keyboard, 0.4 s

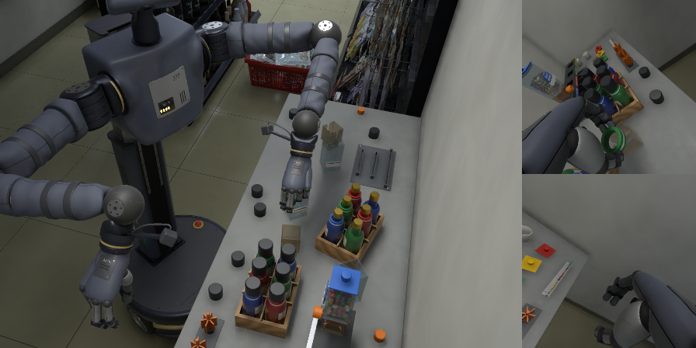R -264 835 464, 0 100 0, -36 0 -93, 38, tips 15 20 125, 23 74 125, 6 74 125, -10 40 66, -22 39 60. L 95 950 861, 0 100 0, 23 0 97, 33, tips 16 -22 124, 23 -69 125, 6 -69 125, -10 -42 56, -22 -42 51. Base. Camera 1927, 1 70 71, 100 -2 0

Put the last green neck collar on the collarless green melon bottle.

R> x1 L> d102 r16 s29 q13 x15 thumb -1 -1 0 middle 0 1 0
